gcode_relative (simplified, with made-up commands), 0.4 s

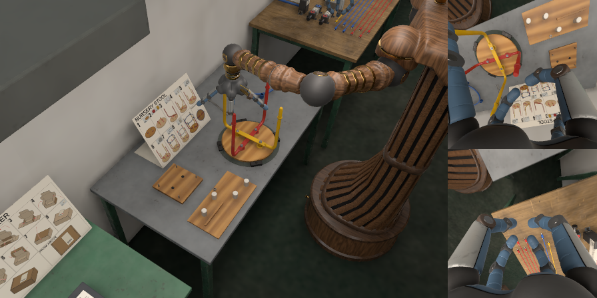R 539 -486 388, 0 0 -100, 43 -90 0, 40, tips 0 -30 179, 30 0 179, 0 30 179, -29 0 178. L 616 521 384, 0 -1 -100, -46 89 -1, 22, tips 0 21 163, 146 0 158, 0 -21 163, -143 0 160. Base. Camera -42 1617 1579, 35 -55 -75, -84 -54 1

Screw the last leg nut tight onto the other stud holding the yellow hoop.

T1 G91 G1 X0.0 Y0.4 Z0.2 A0.0 B0.0 C0.0 S40.0
T2 G91 G1 X-25.4 Y78.4 Z-42.4 A0.0 B0.1 C-6.5 S22.0
